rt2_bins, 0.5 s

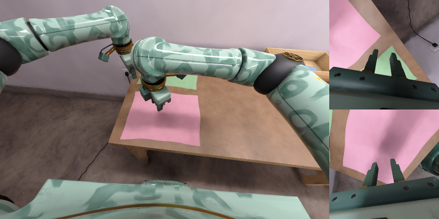R 427 49 112, 9 0 -100, -81 -59 -7, 31. L 596 178 109, 8 -1 -100, 83 55 6, 30. Base. Camera 169 4 481, 54 3 -84, 6 -100 0

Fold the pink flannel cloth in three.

0 92 170 109 129 142 57 184 111 125 111 131 139 66 186 128 128 128
